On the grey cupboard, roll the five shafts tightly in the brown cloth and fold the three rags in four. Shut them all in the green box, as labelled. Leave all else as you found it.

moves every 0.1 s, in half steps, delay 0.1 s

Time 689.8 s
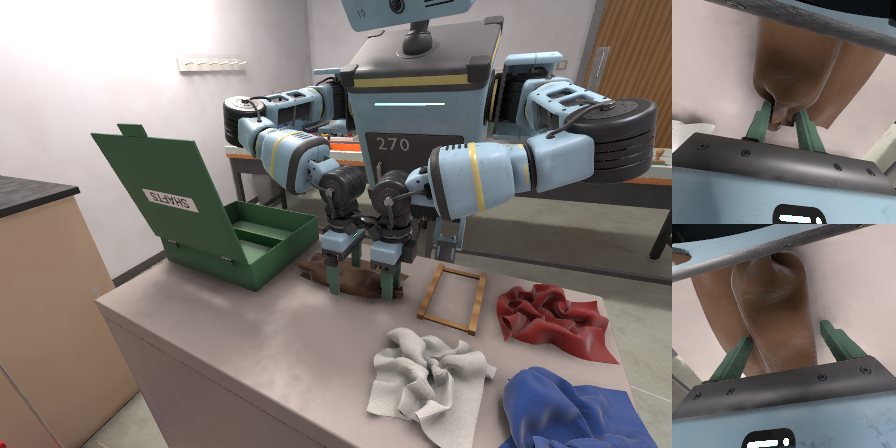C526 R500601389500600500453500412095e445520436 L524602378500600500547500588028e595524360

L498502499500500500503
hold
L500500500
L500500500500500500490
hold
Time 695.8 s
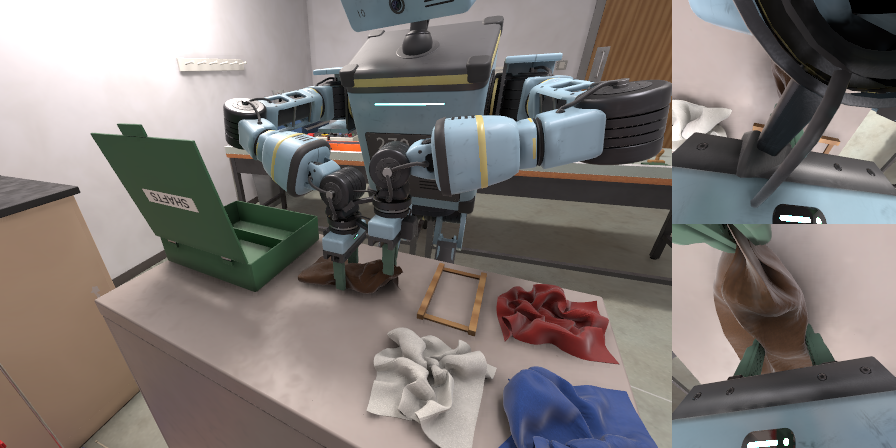C526 R501602389501600500453500412051e445521436 L523589377500600500547500588005e596518360

R500500500500500500490
R500500500500500500490
hold
hold
hold
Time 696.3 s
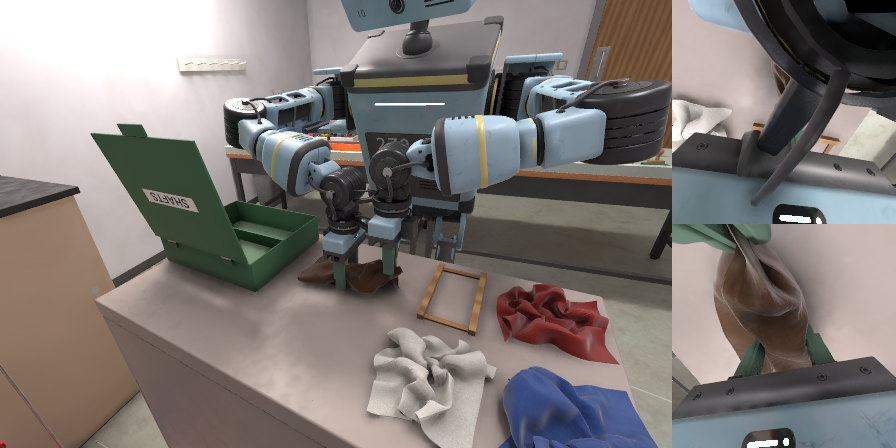C526 R501602389500600500453500412051e445521436 L523589377500600500547500588005e596518360

hold
hold
hold
hold
hold
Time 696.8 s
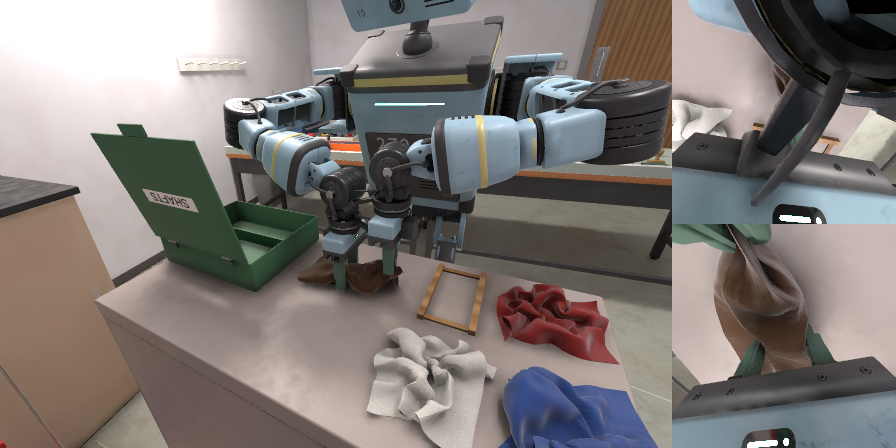C526 R501602389500600500453500412050e445521436 L523589377500600500547500588005e596518360

hold
hold
hold
hold
hold
hold
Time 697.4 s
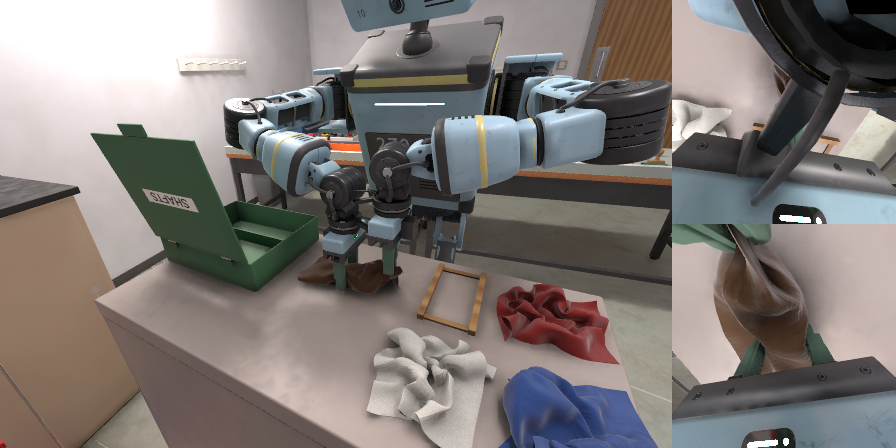C526 R501602389500600500453500412050e445521436 L523589377500600500547500588005e596518360

hold
hold
hold
hold
hold
R500500500500500500510 L502496501
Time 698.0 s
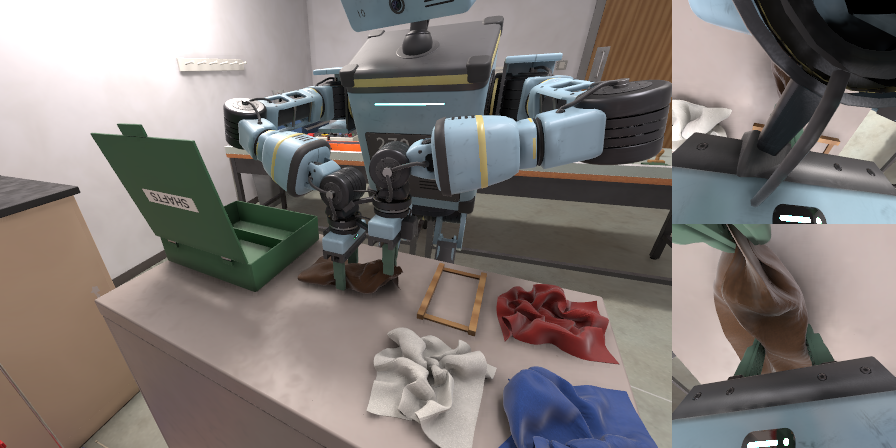C526 R501602389500600500453500412050e445521436 L523589377500600500547500588005e596518360

R500498500500500500508 L502492501
L500492500
L500492500
R502500501500502500500 L500490500499502502500e500488500
L500490500
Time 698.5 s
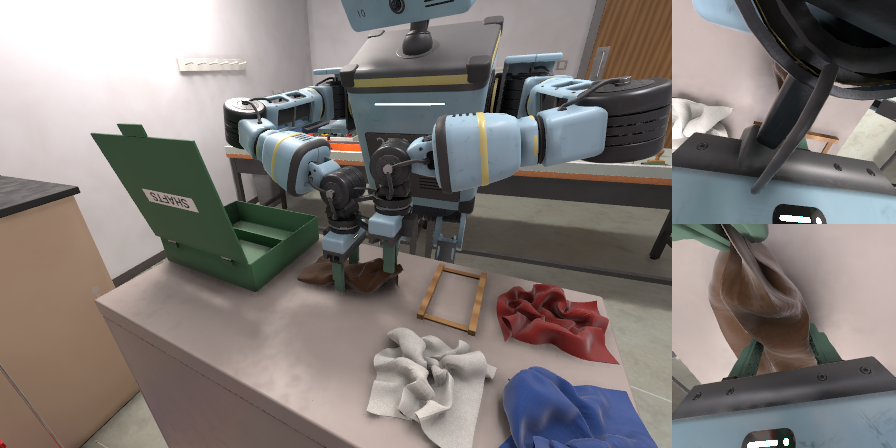C526 R501602389500600500453500412059e445521436 L523587377500600500547500588005e596516359

R502500501500500500503 L502492501
L500492500
L500492500
L500492500
L500492500
